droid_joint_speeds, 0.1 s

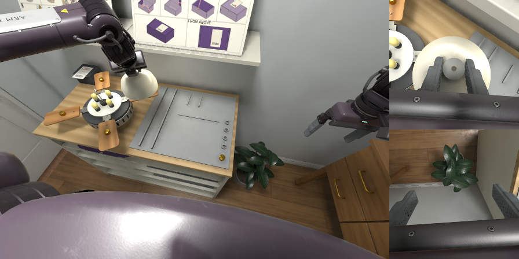R joints 145 61 -145 110 -78 21 129, 434 -359 1091, 0 0 -100, 0 100 0, 110. L joints 118 56 -117 104 -71 -25 -18, 601 348 1120, 57 31 -76, 48 -88 0, 31. Torso joints 800. Base. Head 10 57. Camera 123 11 1498, 53 10 -84, 18 -98 0

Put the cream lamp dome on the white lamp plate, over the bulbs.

[0.06, 0.06, -0.01, 0.05, -0.04, -0.02, 0.00, 0.00, 0.03, 0.03, 0.01, 0.07, -0.04, -0.02, 0.04, 0.80, 0.000, 0.068, -0.015, 0.41, 0.00, 0.00]
